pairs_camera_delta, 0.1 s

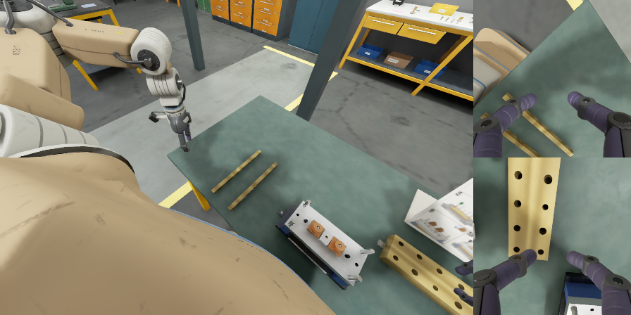R 531 292 375, -1 58 82, -65 61 -45, 35, tips 0 -26 146, 0 25 147. L -182 -56 601, 0 58 82, -9 -81 57, 36, tips 0 27 146, 0 -26 147. Base. Head 35 55. Camera 632, 0 -57 -82

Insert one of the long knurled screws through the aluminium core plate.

R: position x=+50 y=+17 z=-5 rotation rx=+0.4 ry=-0.2 rz=-1.1 grip=-1 thumb thumb_x=+0 thumb_y=+1 thumb_z=+0 index index_x=+0 index_y=+0 index_z=+0 | L: position x=+0 y=+0 z=+0 grip=+1 thumb thumb_x=+0 thumb_y=+0 thumb_z=+0 index index_x=+0 index_y=+0 index_z=+0 | base forward=+0 left=+0 turn_left=+0.0
